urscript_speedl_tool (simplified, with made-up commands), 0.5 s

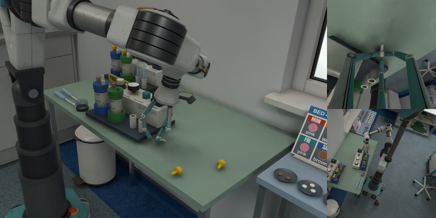R -9 578 963, -20 98 1, -54 -10 -83, 19, tips 0 -14 198, 11 9 198, -17 10 200. Base. Camera 1394, 1 44 90, 100 -3 0

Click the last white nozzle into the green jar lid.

speedl(in_tool([-0.029, 0.020, -0.104, 0.04, 0.12, -0.81]), a=5)
rq_move(249)
set_thumb([0.000, 0.000, 0.000])
set_index([0.000, 0.000, 0.000])
set_middle([0.000, 0.000, 0.000])
set_base([0.000, 0.000, 0.000])
